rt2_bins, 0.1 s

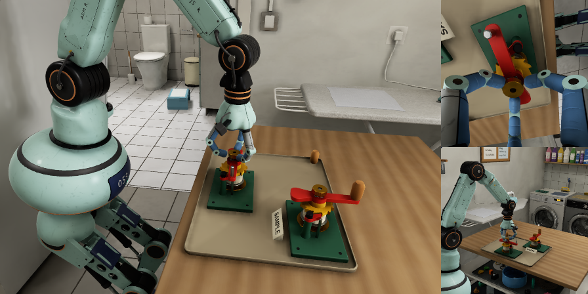R 394 -84 99, -1 2 -100, -69 73 2, 32, tips 0 -24 133, 21 12 133, -20 12 133. Base. Camera 437 -734 479, -10 87 -48, 99 13 2

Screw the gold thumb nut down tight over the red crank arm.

0 128 128 128 128 128 144 211 128 126 128 127 128 128 129 127 128 128 128 128
